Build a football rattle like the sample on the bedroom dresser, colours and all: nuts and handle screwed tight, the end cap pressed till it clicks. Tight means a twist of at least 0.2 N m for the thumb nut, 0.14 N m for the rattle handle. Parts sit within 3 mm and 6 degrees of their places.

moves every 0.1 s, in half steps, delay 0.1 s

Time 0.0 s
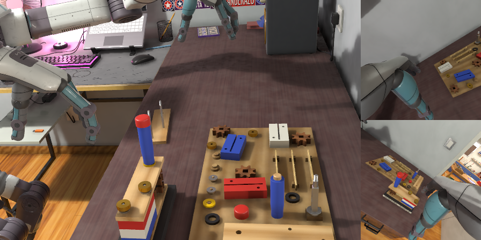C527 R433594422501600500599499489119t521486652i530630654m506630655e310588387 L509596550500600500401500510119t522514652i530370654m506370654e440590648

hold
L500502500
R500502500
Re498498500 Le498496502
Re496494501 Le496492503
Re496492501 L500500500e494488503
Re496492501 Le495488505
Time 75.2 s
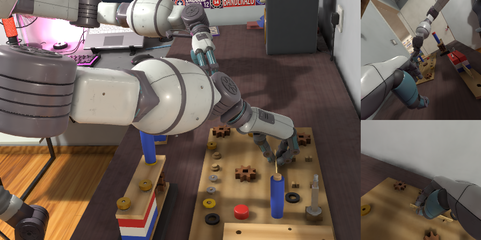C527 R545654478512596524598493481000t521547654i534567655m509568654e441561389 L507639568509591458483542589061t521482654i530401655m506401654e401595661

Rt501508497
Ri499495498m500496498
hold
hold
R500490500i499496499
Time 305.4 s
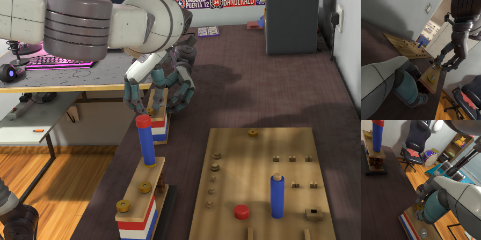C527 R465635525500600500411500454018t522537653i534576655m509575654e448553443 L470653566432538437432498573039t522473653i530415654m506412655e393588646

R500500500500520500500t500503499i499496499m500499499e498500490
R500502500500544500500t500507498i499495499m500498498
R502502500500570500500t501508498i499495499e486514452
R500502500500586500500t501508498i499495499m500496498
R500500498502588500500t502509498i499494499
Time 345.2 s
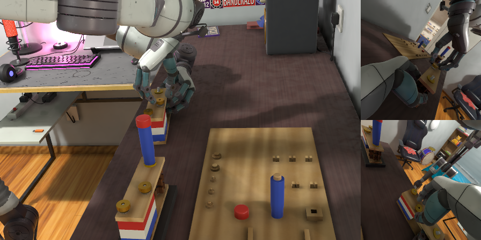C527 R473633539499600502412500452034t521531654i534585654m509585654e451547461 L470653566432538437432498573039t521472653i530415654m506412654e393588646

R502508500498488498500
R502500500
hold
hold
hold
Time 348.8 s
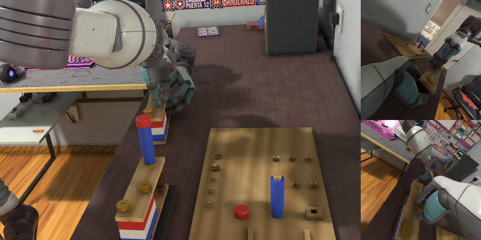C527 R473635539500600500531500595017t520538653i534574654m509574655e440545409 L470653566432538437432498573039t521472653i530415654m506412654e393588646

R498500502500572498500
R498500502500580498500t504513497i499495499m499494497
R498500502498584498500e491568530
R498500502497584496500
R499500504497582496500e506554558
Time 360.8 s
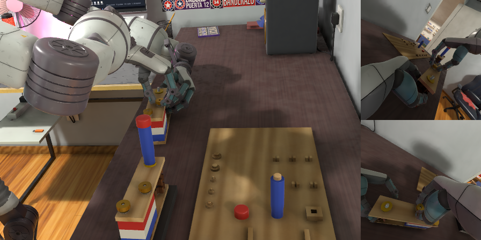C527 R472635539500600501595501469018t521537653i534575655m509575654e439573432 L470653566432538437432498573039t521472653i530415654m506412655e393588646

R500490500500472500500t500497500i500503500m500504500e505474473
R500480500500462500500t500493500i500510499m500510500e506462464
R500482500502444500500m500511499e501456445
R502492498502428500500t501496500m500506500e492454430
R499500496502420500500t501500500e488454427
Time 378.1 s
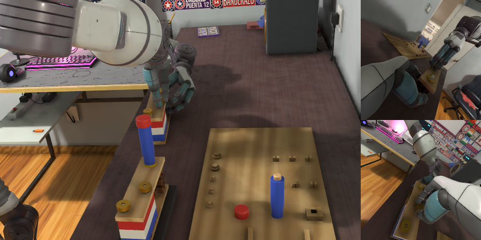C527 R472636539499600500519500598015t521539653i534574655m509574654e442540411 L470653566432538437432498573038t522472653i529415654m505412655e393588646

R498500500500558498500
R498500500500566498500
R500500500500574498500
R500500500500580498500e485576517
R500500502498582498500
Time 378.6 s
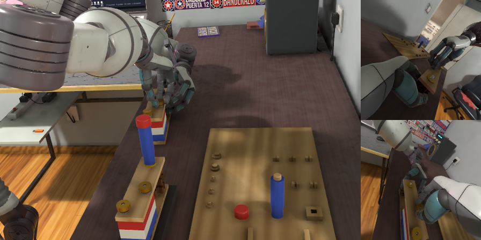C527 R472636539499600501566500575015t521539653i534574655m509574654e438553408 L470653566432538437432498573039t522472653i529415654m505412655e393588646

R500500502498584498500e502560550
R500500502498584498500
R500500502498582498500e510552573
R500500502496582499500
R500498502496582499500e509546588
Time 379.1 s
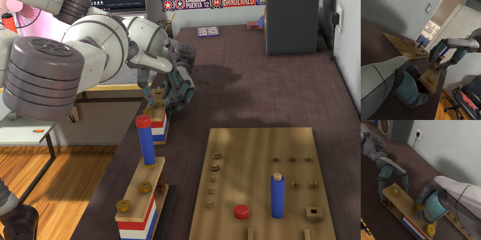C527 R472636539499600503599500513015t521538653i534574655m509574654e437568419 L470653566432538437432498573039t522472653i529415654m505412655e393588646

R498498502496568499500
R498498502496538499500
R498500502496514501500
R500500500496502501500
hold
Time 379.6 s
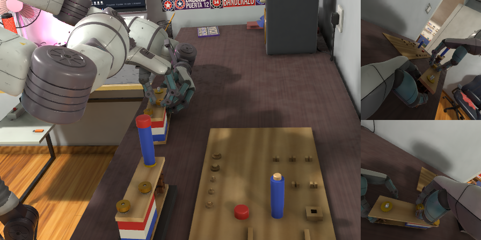C527 R473636539501600502595500468015t521538653i534574655m509574654e437576432 L470653566432538437432498573039t522472653i529415654m505412655e393588646

Rt502510498i499494498m500497499
Rt501504499i499498499m500499499
Rt500499500i500501500m500501500
R500498500500498500500
Rt500499500i500501500m500501500
R500500500500492500500t500499500i500501500m500501500 Lt500490498m501505498
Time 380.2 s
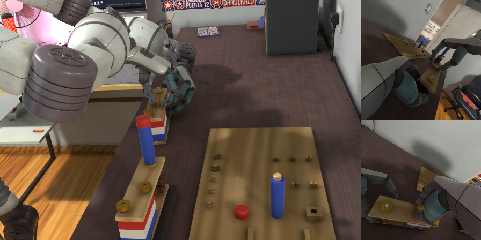C527 R473636539500600501595500468018t520537653i534575655m509575654e438576433 L470653566432538437432498573039t522472653i529415654m505412655e393588646

R498500500500484500500t500498500i500503500m500503500
R500490500500474500500t501494500i500508500m500507500
R500480500500464500500t501493500i499509500m500511500e504464463
R500482500500446500500t501496500m500507500e503454445
R500492498502430500500t500499500i500503499e496450430
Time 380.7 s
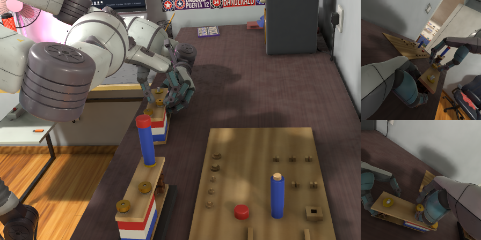C527 R472634539501600500599499485030t521532653i534582655m509582654e438573428 L470653566432538437432498573039t522472653i529415654m506413654e393588646

R499502496502420502500e491454422
R501498496502416502500t500501500m500499500
R500500498502416502500e491448437
R500500500502416502500
R502500500504418501500
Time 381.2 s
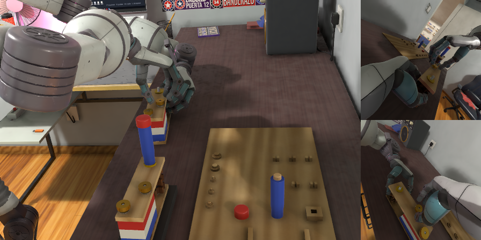C527 R472633539501600499587500549034t521531653i534585654m509585654e437560412 L470653566432538437432498573039t521472653i530415654m506413654e393588646

R502500498505418503500e508426478
R502500498503426504500
R504496499502436502500e522418510
R502500500502444502500e524426522
R502500500502448502500
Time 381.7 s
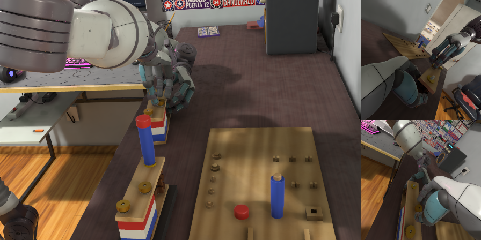C527 R472633539501600500539500592033t521531653i534585654m509585654e440543409 L470653566432538437432498573039t521472653i530415654m506413654e393588646

R504500499500450502500
R502500502500448502500e497540509
R501498504500442502500e487594506
R498502500500432502500e485610517
R500502500500424502500i500499500
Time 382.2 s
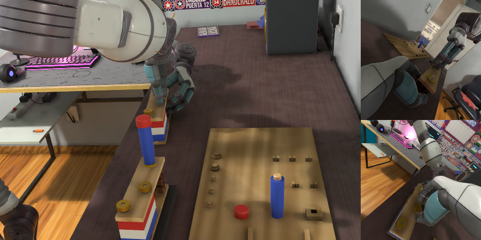C527 R473633539501600500499500600033t521531653i534585654m509585654e442544413 L470653566432538437432498573039t521472653i530415654m506413654e393588646

R502498502500420502500
R501500504498418502500
R498502502498418500500e526508583
R500502502498418500500
R500500500498418500500
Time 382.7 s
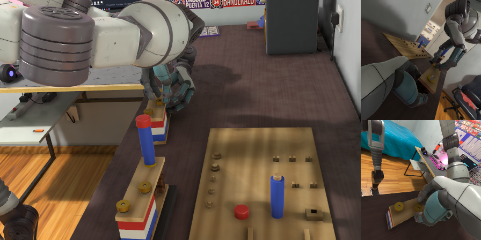C527 R473633539500600502432499573033t521531653i534584654m509585654e444556426 L470653566432538437432498573039t521472653i530415654m506413654e393588646

R498502502496416501500e526488593
R500500502496416499500
R500500502496416499500e519476590
R500500500496418499500e517466586
R500500500496418499500
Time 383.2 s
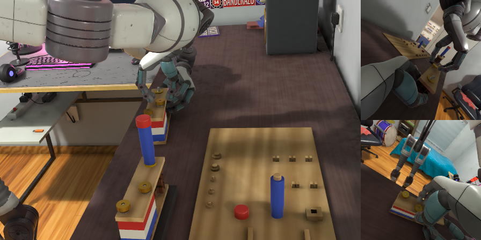C527 R473633539500600502401500510033t521531653i534584654m509585654e449554447 L470653566432538437432498573039t521472653i530415654m506413654e393588646

R500500500496418499500e512468571
R498508500496426499500
R502514500498440498500
R500518500498462498500
R500512498498482498500
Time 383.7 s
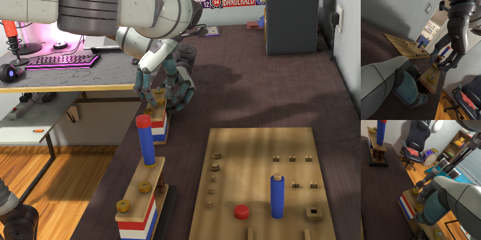C527 R473634540499600502414500449033t521531653i534584654m509585654e451548462 L470653566432538437432498573039t521472653i530415654m506413654e393588646

hold
hold
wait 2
Rt500504500i500498500m500497500
R498498500t500506500i500496500m500495500
R498498500500502500500
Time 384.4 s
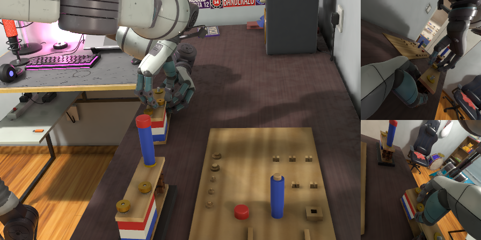C527 R473636539500600501419500442032t521532653i534584654m509584654e451548463 L470653566432538437432498573039t521472653i530415654m506413654e393588646

Rt500505500i500496500m500495500
R500500500500502500500t500505500i500496500m500495500
Rt500500499i500496500m500495500
R500500500500502500500t500499499i500496500m500495500
Ri500496500m500495500
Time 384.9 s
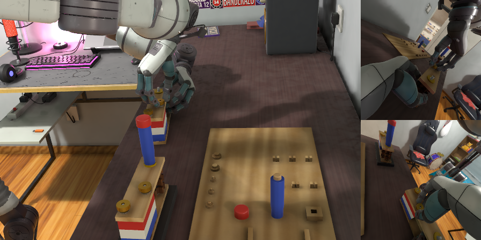C527 R472635539500600501418500443019t521538654i534578654m509576654e451548463 L470653566432538437432498573039t521472653i530415654m506413654e393588646

R500500500500508500500i500496500m501500500
R500500500500520500500t500503500i499500500m500499499e499500492
R500502500500544500500t501508499i499499499m500497498
R502502500500566500500t501509498i499498498
R500502500500580500500t501507498e494522442
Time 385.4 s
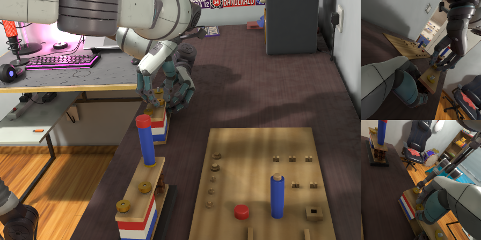C527 R472635540500600500410501456018t521537653i534576655m509574654e451549461 L470653566432538437432498573039t521472653i530415654m506413654e393588646

R500500500500584500500t501507498i499496499
R500500500502584500500t501508498m499496498e489514423
R500500498502582500500t501509498i499495499
R502500498502582500500t501510498e483510414
R500500498502582502500i499495499m500495499
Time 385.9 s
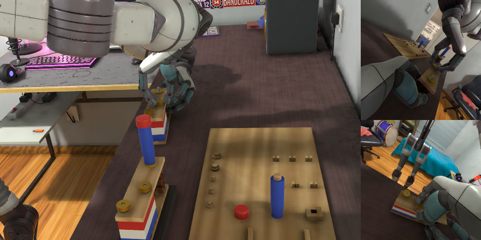C527 R473635539501600499403501524016t521538653i534576654m509573654e449553445 L470653566432538437432498573039t521472653i530415654m506413654e393588646

R500500500504584499500e478506408
R500500500504584499500
R500500498504582499500e475492415
R498502498502582500500 Lt502489498i501506499m499505498
R500500498502582500500
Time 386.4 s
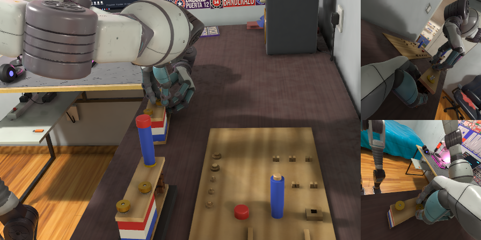C527 R473636539501600499442501582015t521538653i534575654m509573654e444554424 L470653566432538437432498573039t521472653i530415654m506413654e393588646

R498500500502578500500e489456445
R498500500504568497500e498442462
R498500500502558498500
R498502498502554498500e504444487
R498502498500552500500
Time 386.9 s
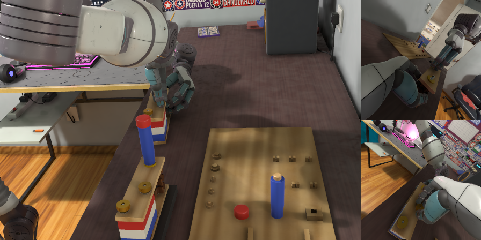C527 R473635539500600499502501600015t521538653i534575654m509573654e442543413 L470653566432538437432498573039t522472653i530415654m505413654e393588646

R498500500500552500500
R498502500500552500500
R498502500500558498500
R498502500500568498500
R498500500499578496500
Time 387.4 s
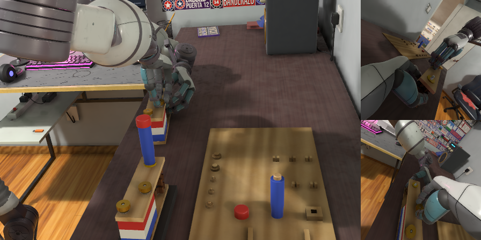C527 R473636539499600499546502589015t521538653i533575654m509573654e441543410 L470653566432538437432498573039t522472653i530415654m505413654e393588646

R498500502499582496500e489576518
R498500502499582496500
R498500502498582498500e504556550
R498500502498582498500
R501500504498584498500e511548575
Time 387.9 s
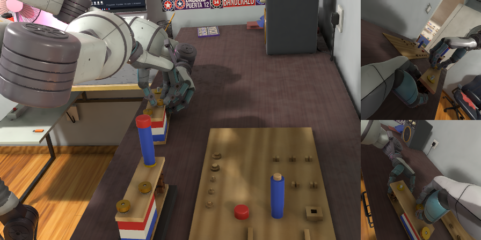C527 R472636539499600500592501539015t521538653i533575654m509573655e438561414 L470653566432538437432498573039t522472653i530415654m505413654e393588646

R499500504495584497500
R499500504495582497500t501511497m500496498
R499500504496566499500e504538572
hold
R500500502496510499500 Lt500489498
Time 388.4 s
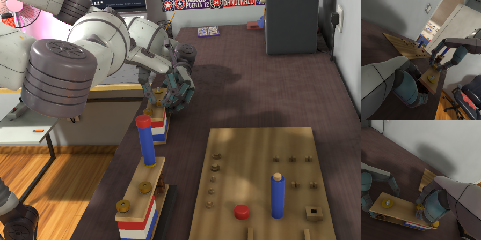C527 R472636539499600501596501472015t520539653i533575654m509574655e439573431 L470653566432538437432498573039t522472653i530415654m505413654e393588646

hold
Rt502506499i500497499m500497499
R500500500500500500500t501505499i500498499
Rt500502500i500499500m500499500
Rt499500500i499500500m500501500
R500500500500498500500i499501500
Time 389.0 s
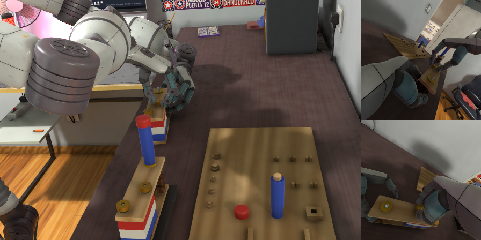C527 R472636539500600499595500468017t520538653i534576655m509574655e439573434 L470653566432538437432498573039t521473653i530415654m505413654e393588646

R500500500500496500500t500499500m500501500
R500500500500492500500i500501500m500501500
R500498500500484500500t500497500i500503500m500503500
R500490498500472500500t501493500i500508500m500510500
R500480498500462500500i500509500m500512499
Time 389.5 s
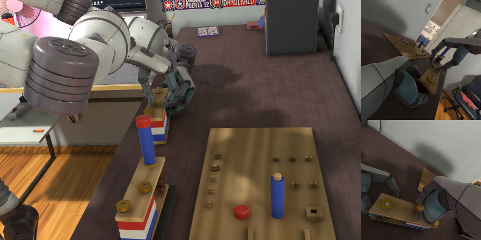C527 R472635539500600499597500476022t519536653i533578655m509577655e439572432 L470653566432538437432498573039t521473653i530415654m505413654e393588646

R500482498500446500500t502497500i500505500m500508499e501458445
R500494500502430502500m500502500e496452432
R502500498502420502500m500498500
R501500496502418502500e490452429
R499498496502418502500m500499500
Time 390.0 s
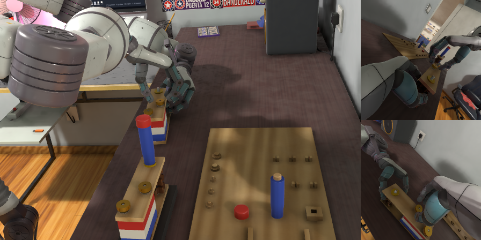C527 R472633539500600498595500530034t521531653i533585655m509586654e439563419 L470653566432538437432498573039t521473653i530415654m505413654e393588646

R502498498504418501500e495442448
R502500500505418503500
R502500498503418504500
R502500498503424504500
R502498500503432504500e518420511
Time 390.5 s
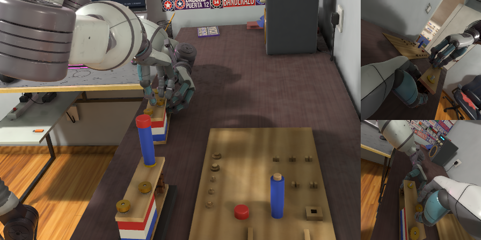C527 R472633539501600498553501585033t521531653i533585655m509585654e439548409 L470653566432538437432498573039t521473653i530415654m505413654e393588646

R502500500503440504500e523418527
R504498499502446502500
R504500499502448502500
R502500502500446502500e497550507
R502498502500442502500e491588506
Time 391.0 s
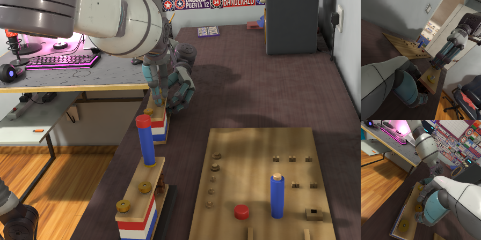C527 R473633539501600499505500600033t521531653i533585655m509585654e443534414 L470653566432538437432498573039t521473653i530415654m505413654e393588645

R500502498501436504500
R500500500500428502500
R502498502500422502500
R501500504498418502500e521520574
R500502502498418502500
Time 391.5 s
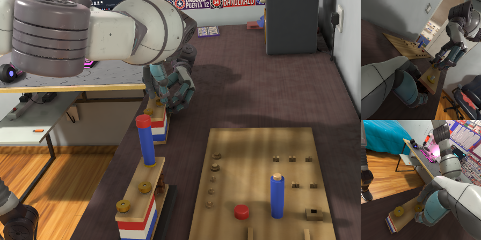C527 R473633539501600501448500585033t521531653i533585655m509585654e443550419 L470653566432538437432498573039t521473653i530415654m505413654e393588646

R500500502498418500500e525500589
R500502502498418500500
R500498502496418501500e524490593
R500498502496418501500
R500498502496418501500e517482590
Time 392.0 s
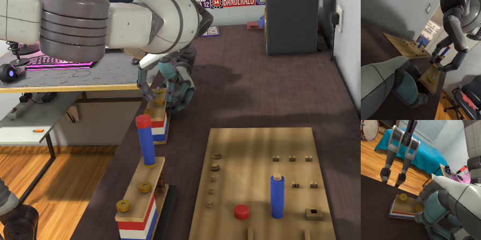C527 R472633539500600501405500531033t521531653i533585655m509585654e448552439 L470653566432538437432498573039t521473653i530415654m505413654e393588646

R500500500496418499500e515472587
R500508500496430499500e511470575 Lt502489499i499506499m501504499
R500518500496448499500e506484558
R500520498496470501500e502496536
Re501500516
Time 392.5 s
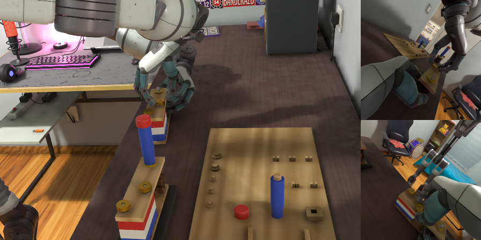C527 R472635540500600501404500474033t521531653i533585655m509585654e451547457 L470653566432538437432498573039t522472653i530415654m506413654e393588646

R502500498
R500498500500500498500
hold
hold
R498504502t500501500i500499500m500499500
